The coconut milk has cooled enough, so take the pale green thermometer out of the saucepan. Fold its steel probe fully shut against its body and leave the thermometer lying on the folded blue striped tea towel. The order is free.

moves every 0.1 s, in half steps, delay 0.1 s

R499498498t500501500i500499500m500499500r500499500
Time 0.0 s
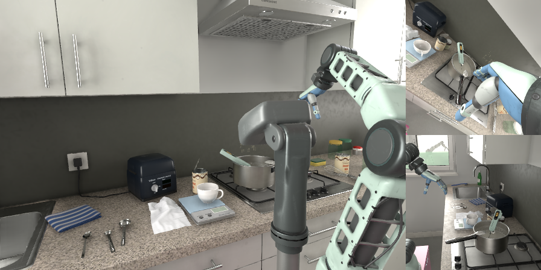C509 R594524480500600500460500592081t513490603i518589604m503590605r489590602l476588586e596531369

R493504509499502502500t500509501i500491501m500491500r500491500l500493504
R483514524498504506500t500512501i500486501m500488500r500488500l500491504
R470526541497508510500t500512501i500488501m500488500r500489500l501491504
R457534557498512514500t500505500i500496500m500495500r500495500l500498501
R451538565498514516500i500501500m500499500r500496500l500497502
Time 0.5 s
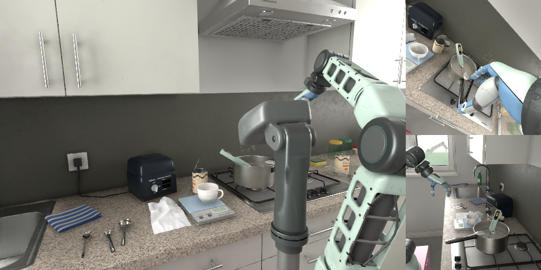C509 R587529489493600498465499594060t513503605i518575606m503576605r490577602l477579590e594530373

R449542571498514516500t500510500i500496500m500498500
R448544573498514516500t500502500i500498500m500497500l500498501
R447544572498514516500t500510500i500495500m500496500l500499500
R447544572497514518500t500497500i500501500m500499500
R448542573497514518500
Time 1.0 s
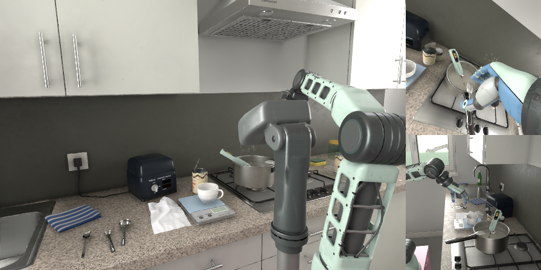C509 R573541509477597497478498598050t513510605i518572606m503573605r490574602l477576591e589527385

R448544575497514518500l501499501
R448542573498514516500l501498501
R448540573498514516500l500499501
R448542575497516518500l500501500
R448540573497516518500
